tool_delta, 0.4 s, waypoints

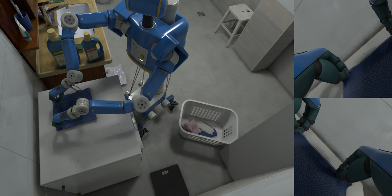R -533 1026 575, -31 93 -18, -82 -36 -44, 0, tips 16 41 125, 21 51 126, 4 49 125. L -473 1027 420, -33 93 -13, 87 36 33, 0, tips 17 -47 123, 22 -56 124, 4 -52 124. Base. Camera 1909, 4 86 51, 100 -4 0

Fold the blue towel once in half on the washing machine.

R502500500t503528486i498481491m501492495 L498500500500500500501t502479489i498514494m500507497
